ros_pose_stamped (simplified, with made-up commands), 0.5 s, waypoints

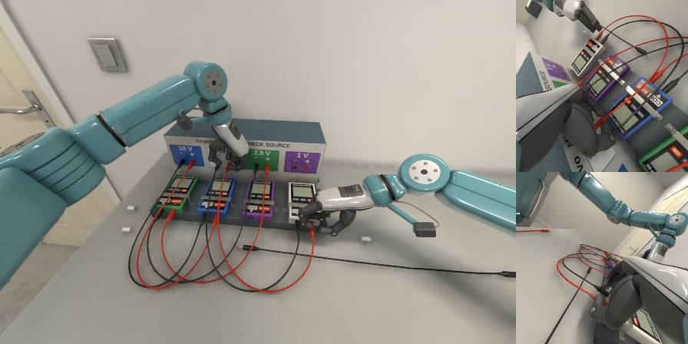R 472 -87 53, -8 34 -94, 6 94 33, 7, tips 18 32 106, 18 63 107, 6 44 67. L 617 144 103, 13 43 -89, -4 90 43, 8, tips 19 -31 106, 18 -63 108, 6 -44 67. Base. Head 6 38. Camera 194 8 421, 79 8 -61, 10 -100 0
right_pose: {position: {x: 0.4718, y: -0.0867, z: 0.0528}, orientation: {x: -0.023, y: -0.984, z: -0.171, w: 0.047}}
right_gripper: {position: 0.0069}
right_thumb: {thumb_x: 0.0182, thumb_y: 0.0317, thumb_z: 0.1065}
right_index: {index_x: 0.0179, index_y: 0.0629, index_z: 0.1073}
right_middle: {middle_x: 0.0062, middle_y: 0.0442, middle_z: 0.0669}
left_pose: {position: {x: 0.6170, y: 0.1437, z: 0.1031}, orientation: {x: -0.003, y: 0.973, z: 0.220, w: 0.068}}
left_gripper: {position: 0.0080}
left_thumb: {thumb_x: 0.0188, thumb_y: -0.0308, thumb_z: 0.1065}
left_index: {index_x: 0.0177, index_y: -0.0635, index_z: 0.1077}
left_middle: {middle_x: 0.0063, middle_y: -0.0441, middle_z: 0.0673}
base: {forward: 0.0000, left: 0.0000, turn_left: 0.000}
head: {pan: 0.100, tilt: 0.659}

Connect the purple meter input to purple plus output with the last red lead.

right_pose: {position: {x: 0.4783, y: -0.1542, z: 0.0816}, orientation: {x: -0.275, y: -0.955, z: -0.109, w: 0.022}}
right_gripper: {position: 0.0093}
right_thumb: {thumb_x: 0.0179, thumb_y: 0.0294, thumb_z: 0.1063}
right_index: {index_x: 0.0181, index_y: 0.0640, index_z: 0.1075}
right_middle: {middle_x: 0.0062, middle_y: 0.0432, middle_z: 0.0737}
left_pose: {position: {x: 0.5752, y: 0.1926, z: 0.1164}, orientation: {x: -0.259, y: 0.949, z: 0.169, w: 0.058}}
left_gripper: {position: 0.0093}
left_thumb: {thumb_x: 0.0177, thumb_y: -0.0298, thumb_z: 0.1059}
left_index: {index_x: 0.0171, index_y: -0.0649, index_z: 0.1074}
left_middle: {middle_x: 0.0063, middle_y: -0.0437, middle_z: 0.0740}
base: {forward: -0.0003, left: -0.0002, turn_left: 0.000}
